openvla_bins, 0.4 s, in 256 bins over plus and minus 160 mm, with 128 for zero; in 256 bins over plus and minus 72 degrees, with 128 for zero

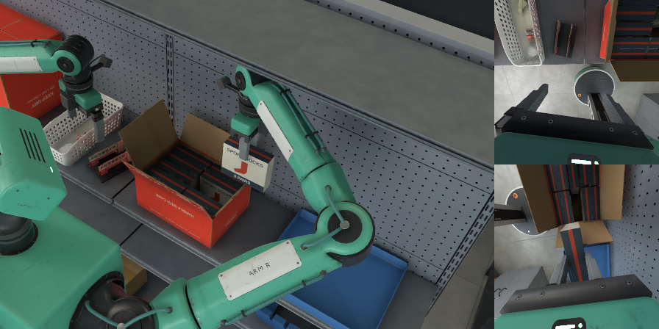R 4 -35 1226, -9 70 71, 51 -58 63, 33. L -407 -101 1332, -9 70 71, 72 54 -44, 110. Base. Camera 1182, 9 -70 -71

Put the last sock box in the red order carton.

78 110 168 128 129 130 69 127 128 128 128 128 128 255 128 128 128
